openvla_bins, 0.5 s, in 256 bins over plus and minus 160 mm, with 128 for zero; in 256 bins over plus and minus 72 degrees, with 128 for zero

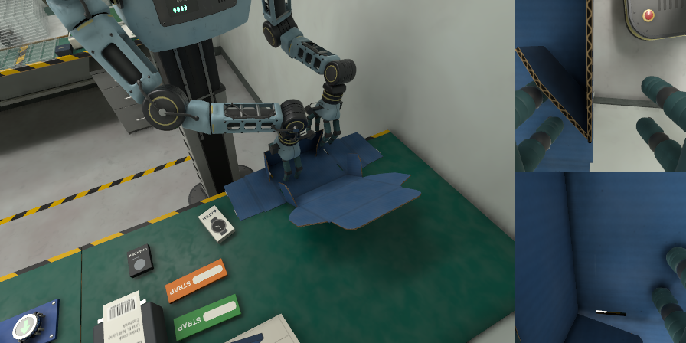R 87 -25 815, -2 51 86, 43 78 -46, 96, tips 18 -55 131, 19 57 131, -19 51 131, -19 -56 131. L 217 -127 857, -9 71 70, -43 -66 62, 62, tips 19 38 131, 19 -40 131, -19 -39 131, -19 38 131. Base. Camera 659, -5 -61 -79

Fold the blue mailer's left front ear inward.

128 128 128 128 128 128 209 129 128 129 128 127 128 128 128 128 128 128 128 152 110 99 127 127 131 135 128 124 128 128 128 128 128 132 128 128 124 128 128 128 128
